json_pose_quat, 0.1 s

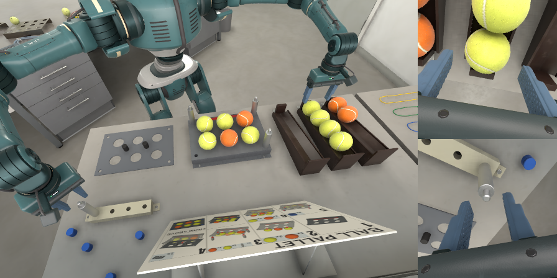R 413 -512 138, -14 -4 -99, 23 -97 1, 37. L 521 349 102, 0 -1 -100, -45 -89 1, 79. Base. Camera 791 -307 626, -53 31 -79, 57 82 -6
{"right": {"position": [0.413, -0.512, 0.138], "rotation": [0.012, 0.991, 0.114, -0.074], "gripper": 0.037}, "left": {"position": [0.521, 0.349, 0.102], "rotation": [0.003, 0.972, -0.234, 0.000], "gripper": 0.079}, "base": [0.000, 0.000, 0.000]}

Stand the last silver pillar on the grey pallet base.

{"right": {"position": [0.413, -0.512, 0.122], "rotation": [0.011, 0.991, 0.110, -0.074]}}
